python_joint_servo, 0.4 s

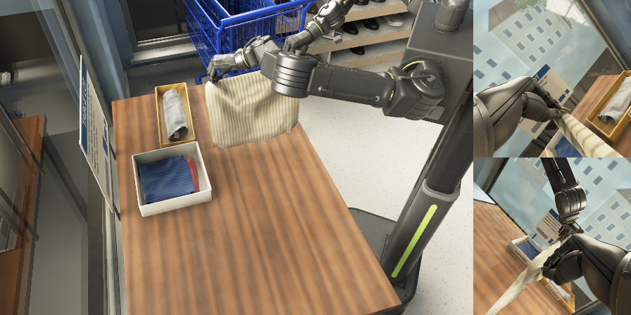R joints 111 44 -119 128 31 -26 74, 469 -10 1152, 24 31 -92, 56 73 39, 0, tips 12 28 104, 18 39 104, 4 41 107, -11 38 102, -23 40 92. L joints 107 29 -120 96 36 -69 105, 668 157 1153, 41 14 -90, -86 -28 -44, 0, tips 12 -29 106, 19 -39 105, 4 -41 106, -11 -38 102, -23 -40 92. Torso joints 845. Base. Camera 127 1059 1906, 31 -60 -74, -90 -43 -3
right.servo_j([1.939, 0.767, -2.081, 2.228, 0.538, -0.459, 1.296])
right.gripper.move(0.000)
right.move_thumb(0.012, 0.028, 0.104)
right.move_index(0.018, 0.039, 0.104)
right.move_middle(0.004, 0.041, 0.107)
right.move_ring(-0.011, 0.038, 0.102)
right.move_little(-0.023, 0.040, 0.092)
left.servo_j([1.873, 0.514, -2.096, 1.668, 0.625, -1.212, 1.832])
left.gripper.move(0.000)
left.move_thumb(0.012, -0.029, 0.106)
left.move_index(0.019, -0.039, 0.105)
left.move_middle(0.004, -0.041, 0.106)
left.move_ring(-0.011, -0.038, 0.102)
left.move_little(-0.023, -0.040, 0.092)
torso.move(0.845)
base.move(0.000, 0.000, 0.000)

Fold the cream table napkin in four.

right.servo_j([2.036, 0.810, -2.139, 2.196, 0.620, -0.356, 1.240])
right.move_thumb(0.015, 0.046, 0.097)
right.move_index(0.016, 0.028, 0.099)
right.move_middle(0.004, 0.032, 0.102)
left.servo_j([1.900, 0.463, -2.096, 1.612, 0.630, -1.172, 1.803])
left.move_thumb(0.015, -0.056, 0.096)
left.move_index(0.016, -0.029, 0.100)
left.move_middle(0.004, -0.034, 0.102)
left.move_ring(-0.010, -0.038, 0.102)
left.move_little(-0.023, -0.041, 0.092)
